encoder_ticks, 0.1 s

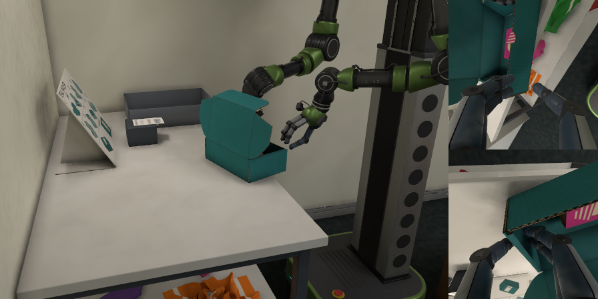R joints -25 2 81 -41 -82 -54, 514 -104 854, 37 10 -92, -7 99 7, 4, tips 0 -12 144, 12 6 144, -12 13 147. L joints -43 -23 107 3 -72 55, 358 53 880, 72 1 -70, -66 -28 -69, 30, tips 0 24 146, 12 -22 146, -12 -23 147. Torso joints 778. Base. Camera 933 1227 1375, -26 -89 -38, -96 28 0
1758,2067,2970,1579,1120,1435,4,0,-12,144,12,6,144,-12,13,147,1563,1784,3262,2078,1234,2670,30,0,24,146,12,-22,146,-12,-23,147,778,0,0,2048

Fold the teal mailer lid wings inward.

1758,2069,2965,1580,1122,1439,0,0,17,128,12,-15,132,-12,-13,135,1541,1802,3236,2064,1271,2732,30,0,23,146,12,-22,147,-12,-23,147,778,0,0,2048
